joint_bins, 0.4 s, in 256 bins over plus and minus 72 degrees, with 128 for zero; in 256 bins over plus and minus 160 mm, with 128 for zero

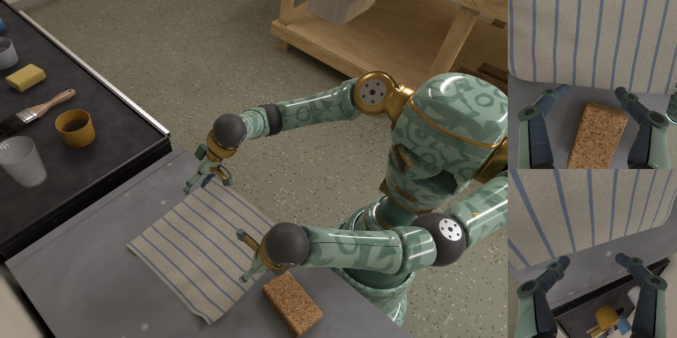R joints 46 49 -12 104 41 -107 12, 457 -342 973, 43 -19 -88, 90 7 43, 42, tips 0 -27 97, 0 26 97. L joints 98 -9 -80 37 -84 83 -130, 507 -119 986, 2 -33 -94, -100 -7 0, 42, tips 0 26 96, 0 -26 97. Torso joints 338. Camera 738 65 1651, -47 -41 -78, -69 72 4

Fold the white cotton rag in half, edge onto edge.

172 110 80 63 122 121 113 129 128 128 128 128 128 128 124 121 123 121 124 127 125 129 128 128 128 128 128 128 127
